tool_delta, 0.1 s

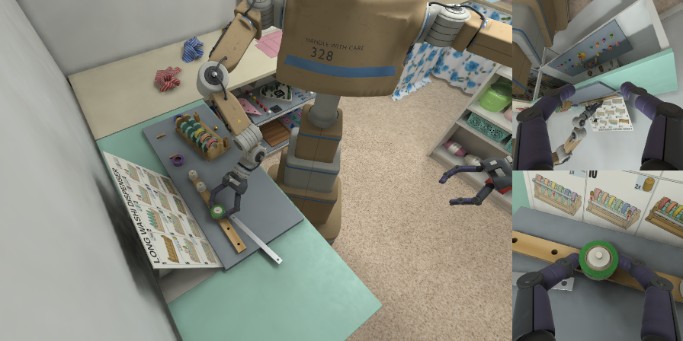R -126 824 454, -50 64 -58, -75 -1 66, 41, tips 0 -28 145, 0 30 146. L 575 669 436, -64 77 1, -2 0 -100, 57, tips 0 37 146, 0 -36 146. Base. Camera 1675, 0 80 61, 100 0 0

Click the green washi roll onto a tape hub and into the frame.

R511500489500500500485t500527490i500459483 L500499499500500500501t500500500i500500500 B500500500
